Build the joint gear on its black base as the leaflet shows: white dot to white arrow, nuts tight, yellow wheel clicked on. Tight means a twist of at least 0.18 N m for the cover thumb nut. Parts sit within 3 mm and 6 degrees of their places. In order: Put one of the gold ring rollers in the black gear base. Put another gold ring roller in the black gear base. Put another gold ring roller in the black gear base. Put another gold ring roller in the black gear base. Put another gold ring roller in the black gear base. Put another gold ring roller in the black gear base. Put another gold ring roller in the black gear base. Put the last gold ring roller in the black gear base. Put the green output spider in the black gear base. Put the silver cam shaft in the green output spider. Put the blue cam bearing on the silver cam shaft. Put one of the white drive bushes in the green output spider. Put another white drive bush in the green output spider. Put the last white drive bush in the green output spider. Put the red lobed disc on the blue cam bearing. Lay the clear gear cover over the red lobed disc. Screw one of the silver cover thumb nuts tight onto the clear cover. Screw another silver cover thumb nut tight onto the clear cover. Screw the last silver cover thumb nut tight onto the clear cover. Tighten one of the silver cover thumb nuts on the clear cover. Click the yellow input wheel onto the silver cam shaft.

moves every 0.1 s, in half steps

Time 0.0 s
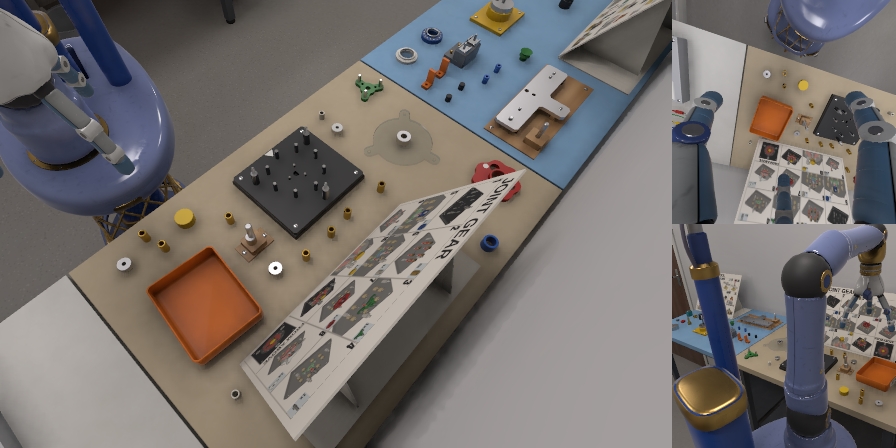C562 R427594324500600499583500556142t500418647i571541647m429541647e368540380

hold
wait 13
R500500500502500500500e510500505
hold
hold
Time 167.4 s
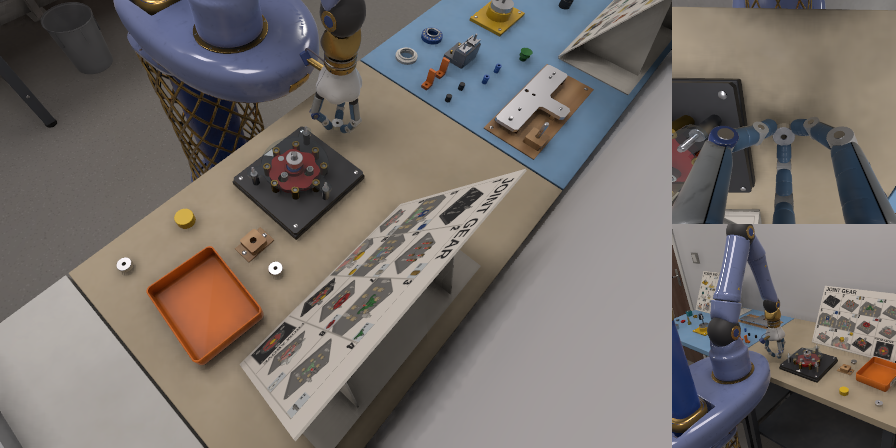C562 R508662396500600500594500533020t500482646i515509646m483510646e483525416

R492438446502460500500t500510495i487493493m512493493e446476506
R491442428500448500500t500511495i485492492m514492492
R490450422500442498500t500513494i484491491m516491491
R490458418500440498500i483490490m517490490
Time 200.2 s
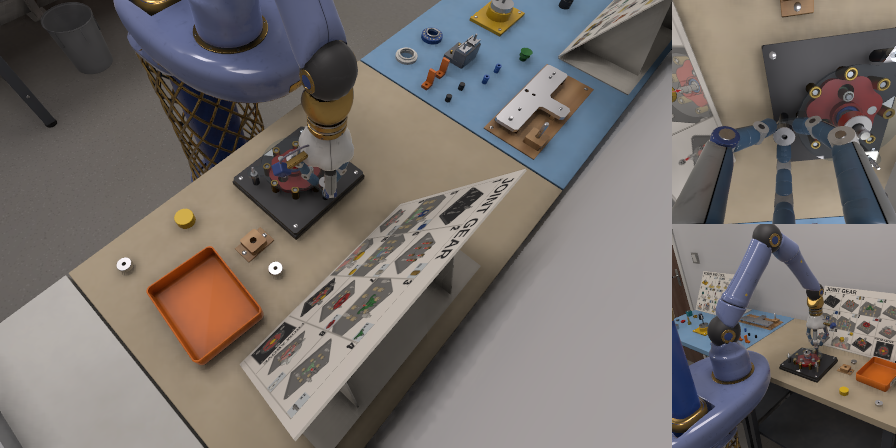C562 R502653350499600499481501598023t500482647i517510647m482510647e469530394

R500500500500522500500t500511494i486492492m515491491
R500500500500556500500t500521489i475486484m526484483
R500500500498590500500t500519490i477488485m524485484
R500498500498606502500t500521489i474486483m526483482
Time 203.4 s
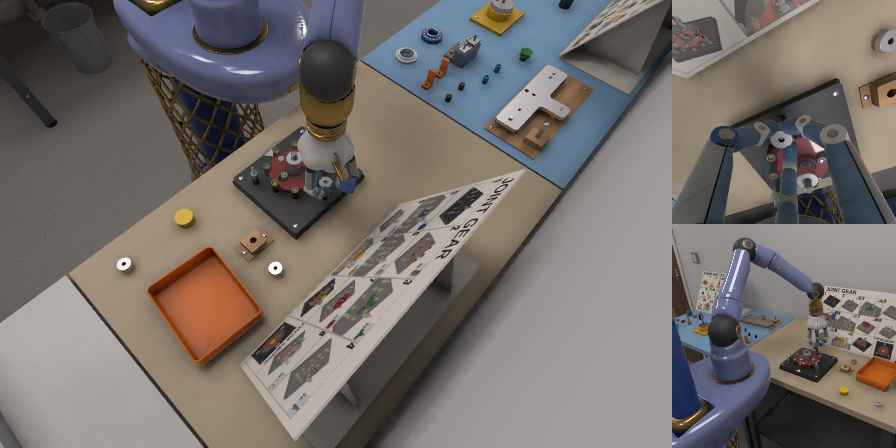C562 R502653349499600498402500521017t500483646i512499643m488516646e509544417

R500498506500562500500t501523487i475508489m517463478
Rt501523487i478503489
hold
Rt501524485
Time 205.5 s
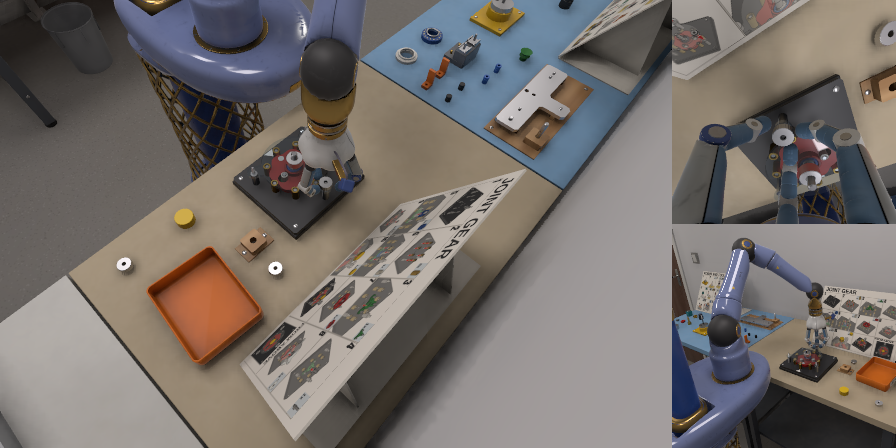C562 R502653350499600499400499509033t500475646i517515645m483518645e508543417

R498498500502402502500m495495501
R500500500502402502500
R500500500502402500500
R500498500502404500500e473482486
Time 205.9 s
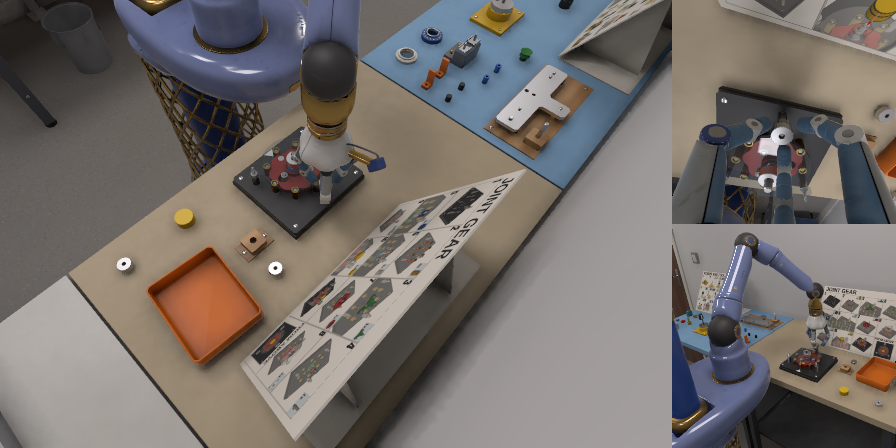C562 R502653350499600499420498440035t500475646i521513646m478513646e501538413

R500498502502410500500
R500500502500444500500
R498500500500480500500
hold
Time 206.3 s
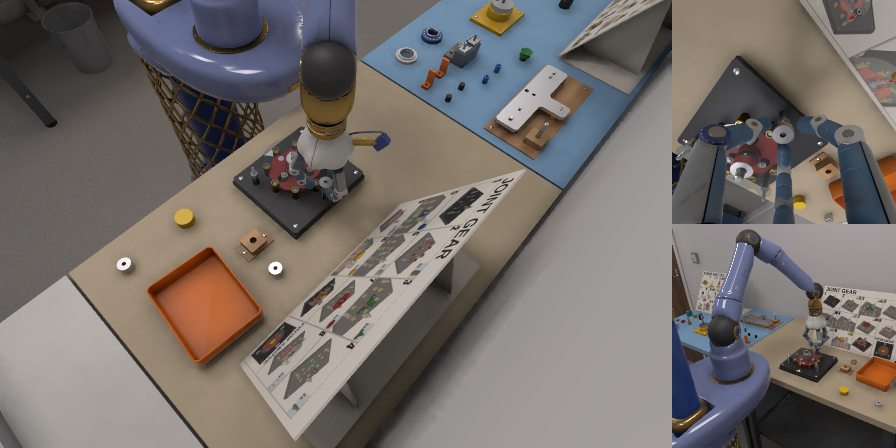C562 R502653350499600499452498412035t500475646i521513646m478513646e497536411

hold
R502500500500504500500t500502500i499499500m502499500
R502500500500506500500t500508500i494496500m506496500
R502500500500506500500t500504500i498498500m503498500
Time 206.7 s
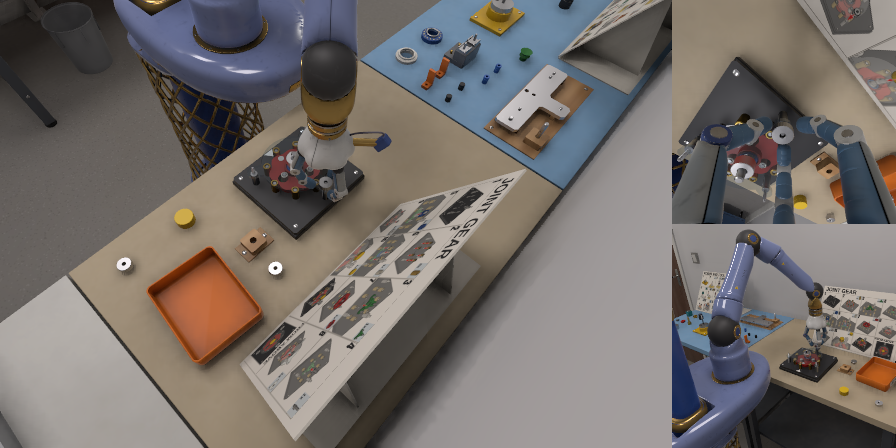C562 R502653350499600499450498413031t500477646i520512646m480512646e498536411

R500500500500508500500t500508497i490494496m510494496
R500500500500512500500t500517491i479487487m522488487
R502500500500518500500t500527484i469482476m531482476
R502498500500528498500t500527483i469482476m531482475
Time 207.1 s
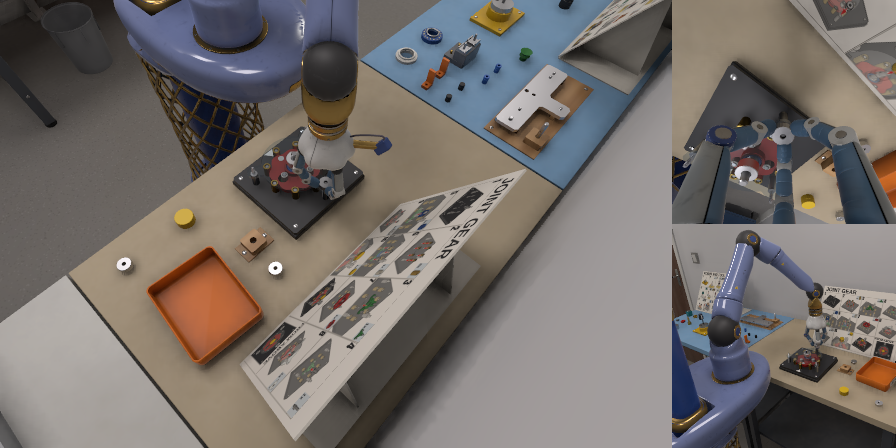C562 R502653350499600499443499418019t500482645i514508644m485509644e499537412

R502498500500536498500
R502498500500526500500i469484476m530480475
Rm528479476
Rm527478476
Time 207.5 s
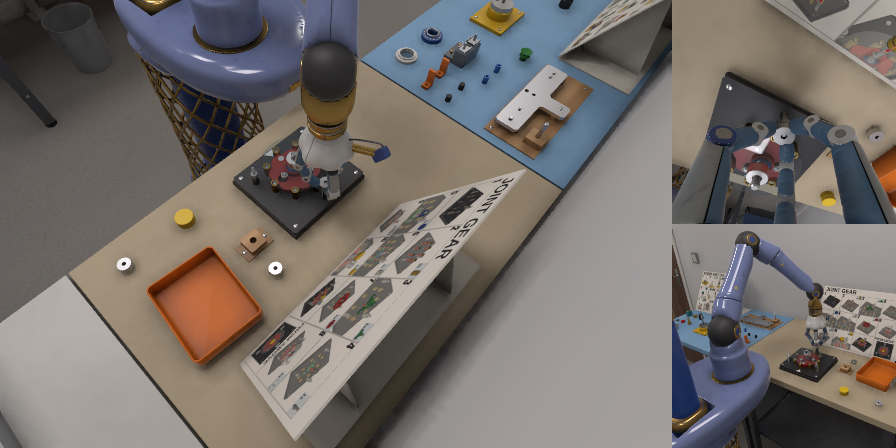C562 R502653351499600500430499429019t500483645i516506644m488511644e500538412

hold
R502498498498508500500i467486476m527477476
R502498498498546500500
R502498498498582500500
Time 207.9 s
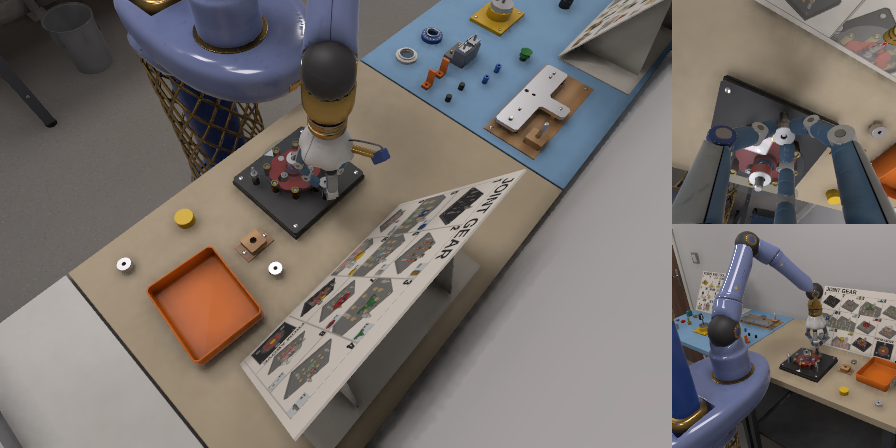C562 R503653350499600499421499439019t500482645i516505644m488512644e501538413

R500498498500564500500i466489476m526474476e525516514
R500496502500526500500t500525485i467493477m524471474
Rt500522487i469497481m520470478
Rt500525485i466496477m523467474
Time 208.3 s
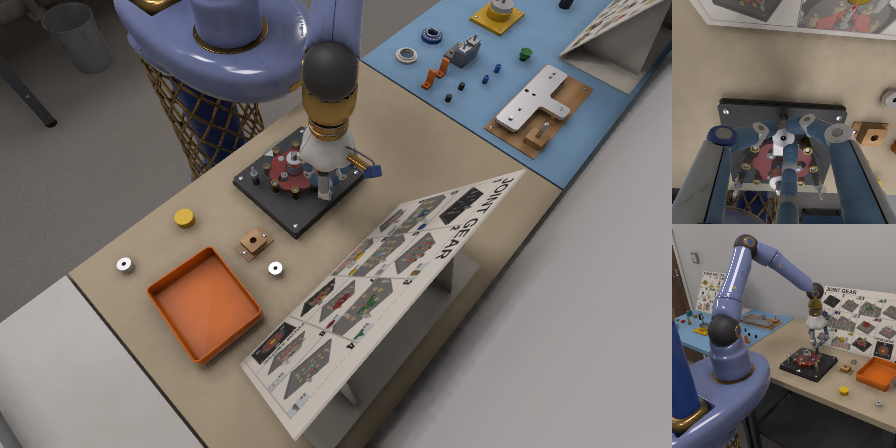C562 R503653350499600499407499464018t500483644i515502643m489515644e504540414

R498498502500504500500m522467474
R498498502498522500500t501525485i466497478m522466473
R498496502498536500500t501525485i466498478m522465473
R498498502500528500500t501525484i466500478m521464473
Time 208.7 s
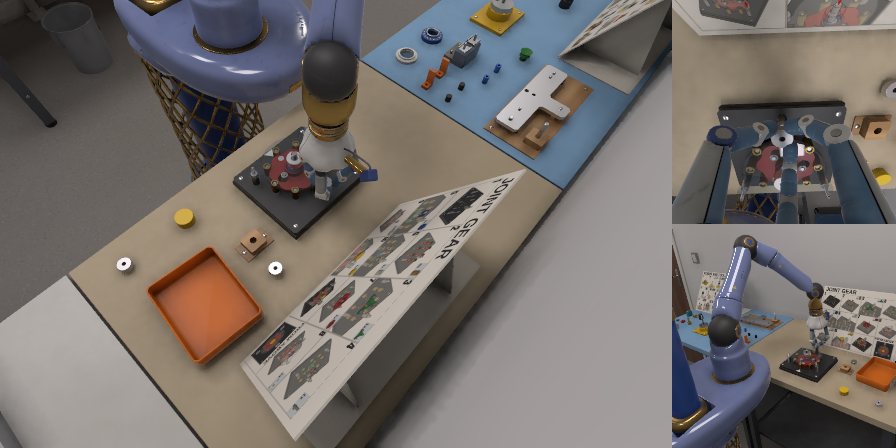C562 R503653350499600499403499476017t500483644i513501643m489515644e505541415

R498498506500512500500t501525485i468501480m520463473
R501498508t501526484i471497481
hold
R501498508502504500500t501526484i472497482m520462472
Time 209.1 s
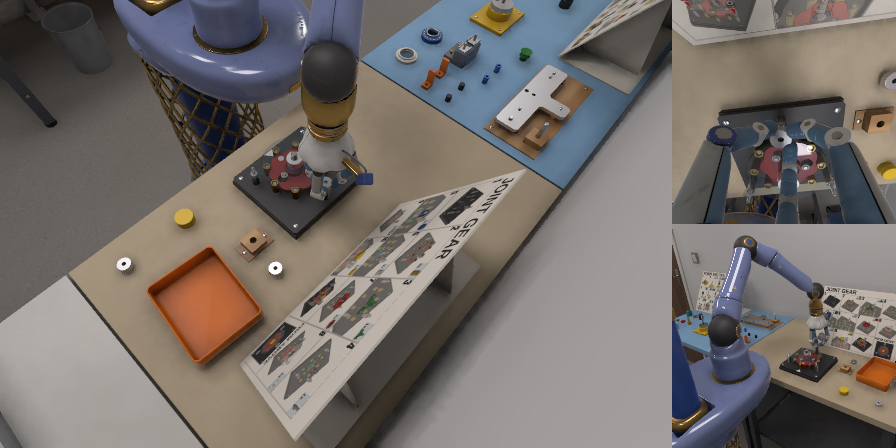C562 R503653349499600498402499481016t500483644i511506642m489515644e506541415

R501498508502518500500
R501498508500530500500t501526484i472498483m519461472
R501498508500524500500t501527483i473499483m519460471
hold
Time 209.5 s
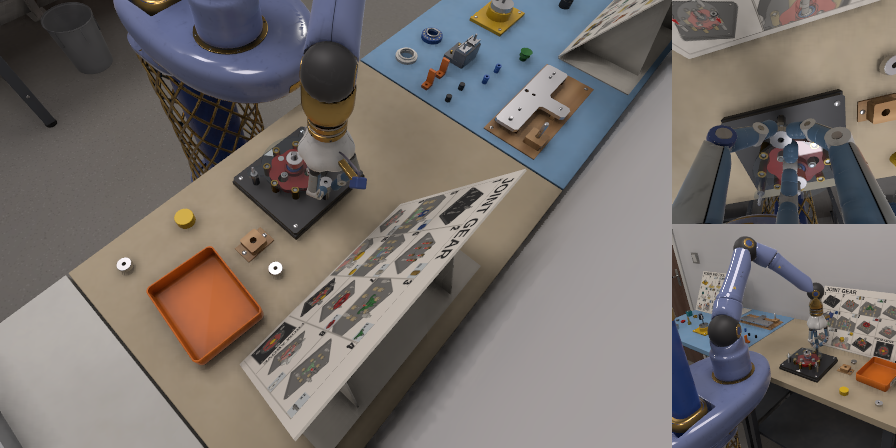C562 R502653349499600499400499496016t500483644i511505642m490516644e507542416

hold
R501498510500494500500t501521488i479497487m521467475
R501498510500486500500t500507497i493499497m508491495
R503498508502484500500t500499500i500501500m500501500
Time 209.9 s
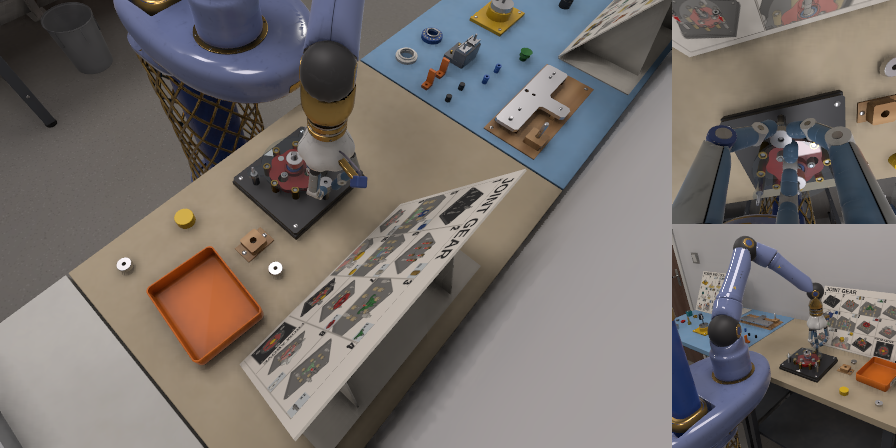C562 R502653349499600498400499491017t500482644i512505643m490516644e506542416

R503498508502482500500t500499500i500501500m499501500
R500500506502482500500t500498500i500501500m498500500
R498500504500486500500t500498500i499501499m497499500
R500500502500492500500t500497500i500501499m496500500
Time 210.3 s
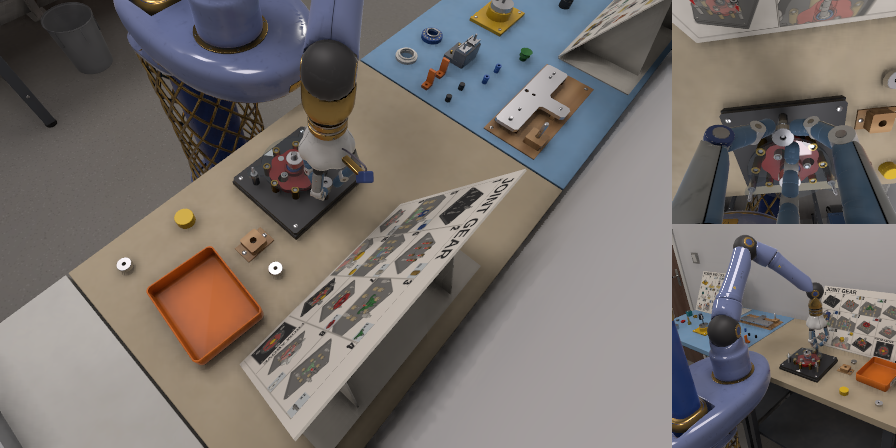C562 R503653350499600499402499481023t500480645i515507644m489518644e505541415

hold
Rt500499500i499501499
Rt500501500
R500496502i498500499
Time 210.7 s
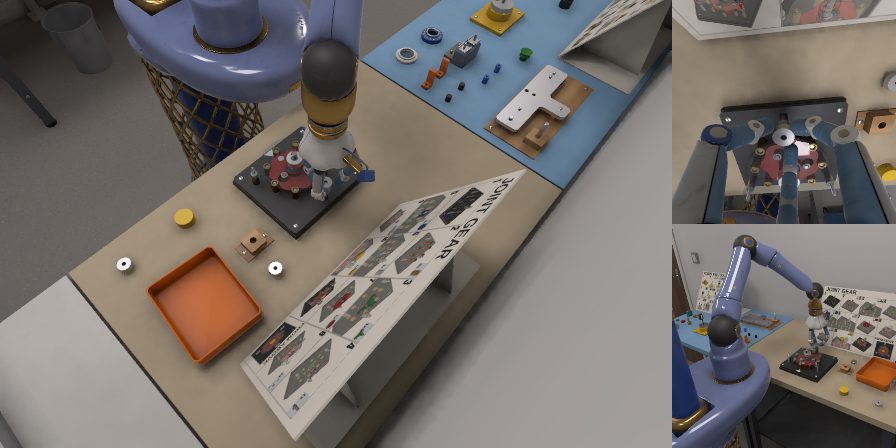C562 R503653350499600499402499479026t500479645i516508643m485518644e505541415

R498476500500496500500
R496458494500490500500i497500499
R482454471500472500500t500499500i501501500m499499500
R470462448502454500500t500497501i505503502m496497501
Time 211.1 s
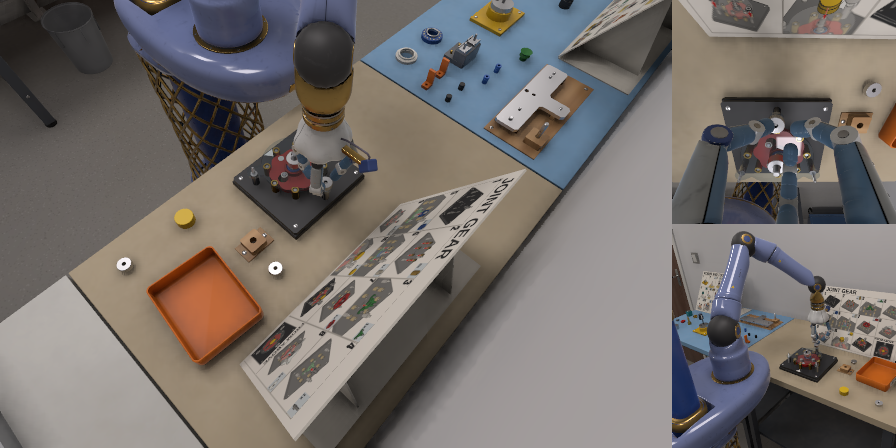C562 R500645346500600499407499464026t500479645i515509643m485518644e502537416

R461482435502442500500t500496501i507504503m494496502
R459498431502436500500t500496502i506503503m494497502
R459508433500436500500t500497501i504502502m496498501
R461514437500436498500e478520439
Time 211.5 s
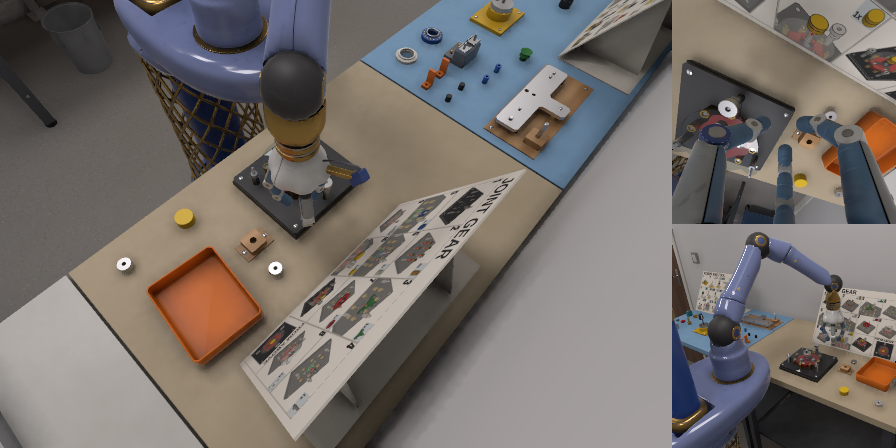C562 R492645332499600500432499427035t500474646i522513646m478514646e495539403

R462520439500436498500m498500500
R462524439500436498500m499500500
R461528437500440498500
R466534440498444498500i501501500
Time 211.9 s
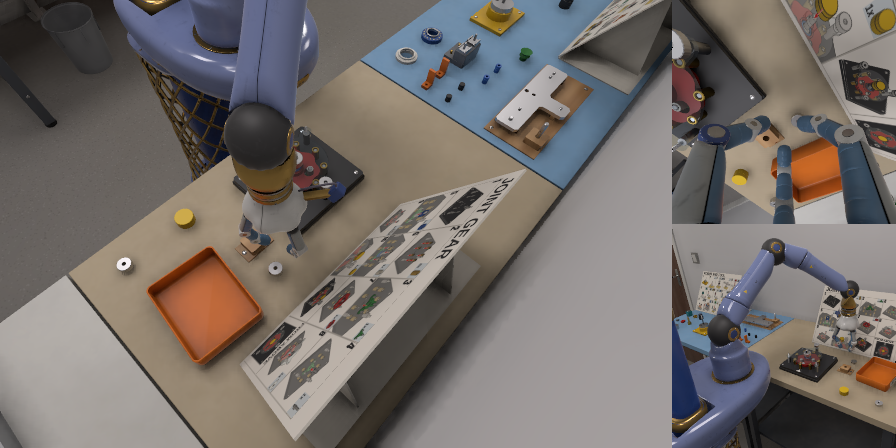C562 R485649320500600501467501406037t500474646i522513646m477514646e490545389

R473536454498456498500
R482532469498470500500
R491518485498486500500
hold
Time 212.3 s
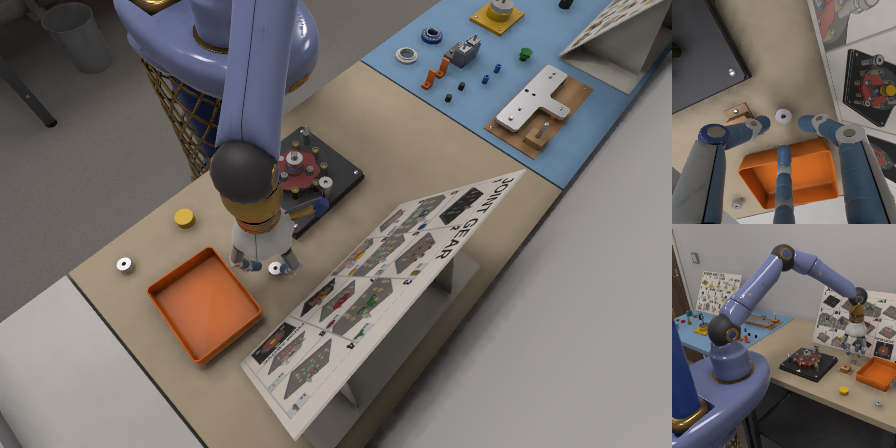C562 R480656313500600500490500400037t500474646i523514646m477514646e486550382

hold
R500500500500500500500
R500500500
hold
hold
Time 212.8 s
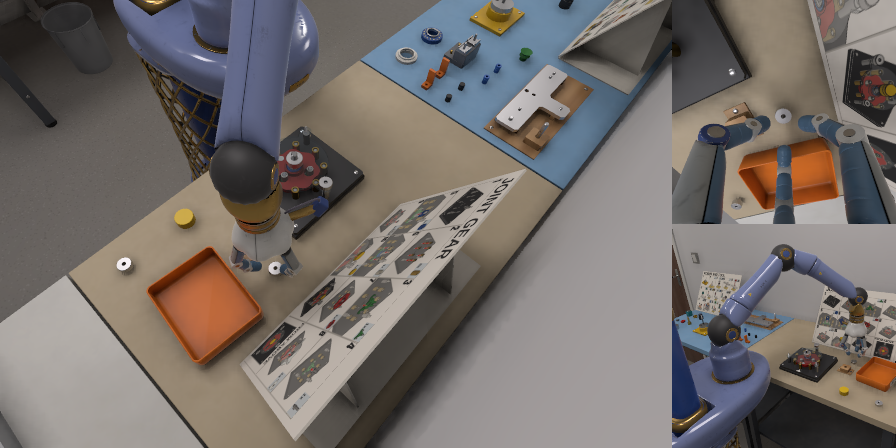C562 R480656313500600500490500400037t500474646i523514646m477514646e486550382

hold
R500514502
R502530502
R502540502
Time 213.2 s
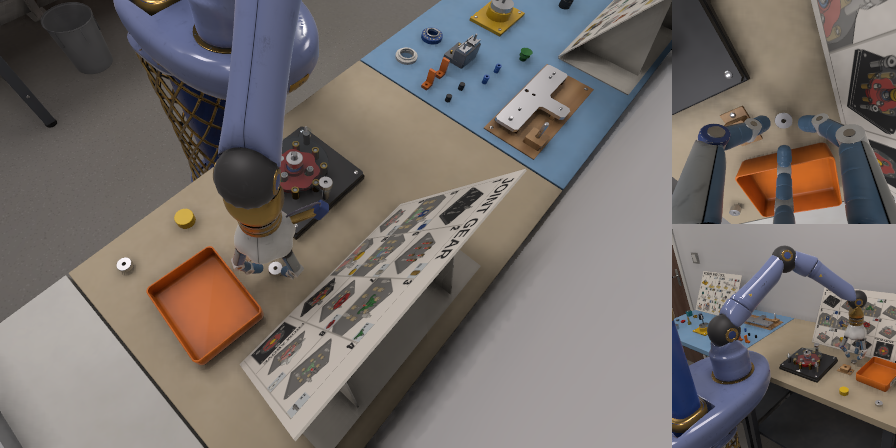C562 R481660313500600500490500400037t500474646i523514646m477514646e486552381

R502540502
R500534502
R500528502
R500516500
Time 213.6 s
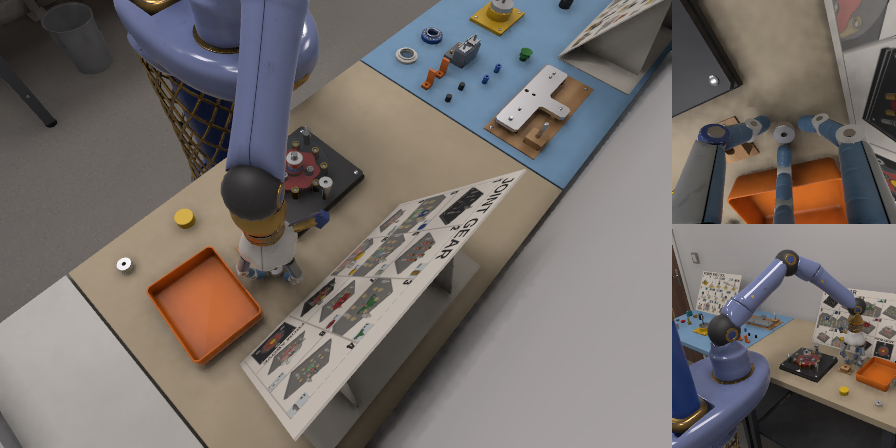C562 R481666313500600500490500400037t500474646i523514646m477514646e487556378

hold
hold
Rt500502500i498499500m502499500
Rt500504500i493496500m506496500
Rt500504500i492495500
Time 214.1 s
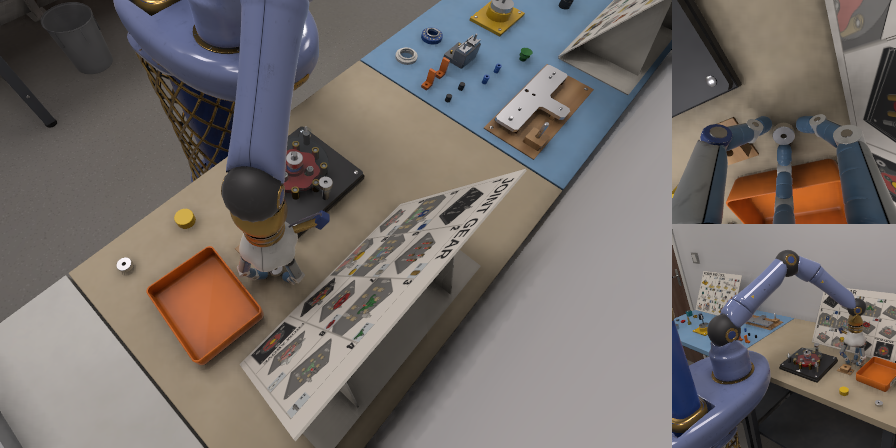C562 R481667313500600500490500400033t500476646i521512646m479513646e487556378

Rt500504500i496498500
Rt500504500i496498500m504498500
Rt500504500i498499500m503498500
Rt500502499i497498498m503498498
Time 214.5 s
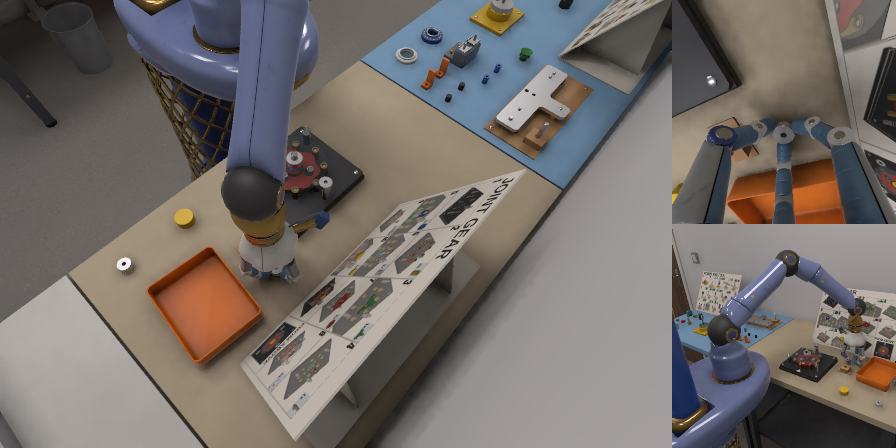C562 R481667313500600500490500400023t500480647i516510647m483510647e487556378

Rt500507496i490494494m510494494
Rt500512494i483490490m517490490
Rt500514493i482490490m517490490
Rt500513494i483491491
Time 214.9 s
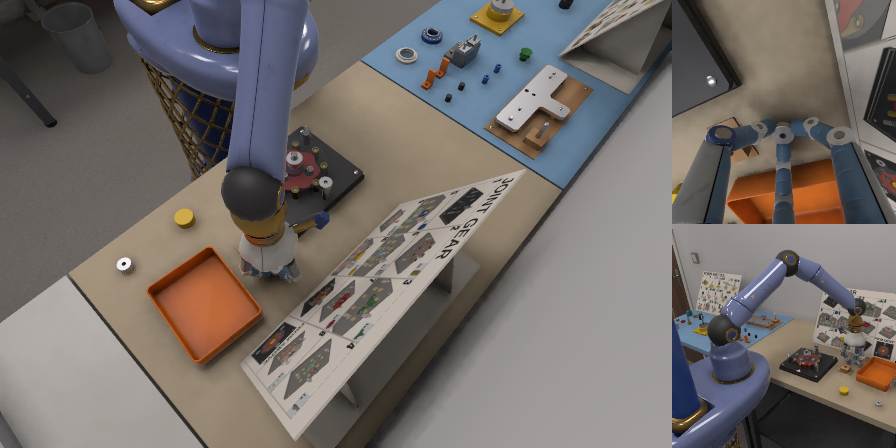C562 R481667313500600500490500400020t500481645i515508645m485508645e487556378

hold
hold
R498484504500492500500
R497468510500480500500
